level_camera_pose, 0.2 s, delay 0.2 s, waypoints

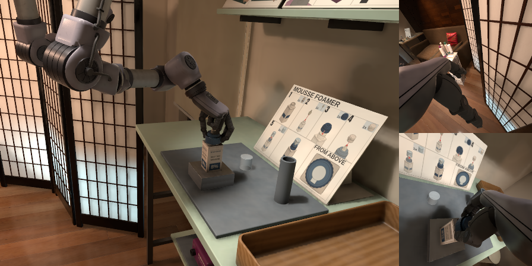R 64 334 862, 0 100 1, 97 0 -25, 37, tips 18 21 124, 23 70 125, 5 75 125, -12 43 56, -28 40 50. L -487 151 1394, 12 94 33, 94 0 -35, 96, tips 15 12 123, 26 -105 124, 5 -106 125, -16 -106 122, -40 -102 103. Base. Camera 495, 2 36 93, 100 -6 0
R516583466500600501597500475037t500500500i500500500m500500500r500500500l500500500 L378538598512594533594500465096t500500500i500500500m500500500r500500500l500500500 B500500500

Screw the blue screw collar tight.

R516584465500600500596500473016t504532490i499485496m500478492
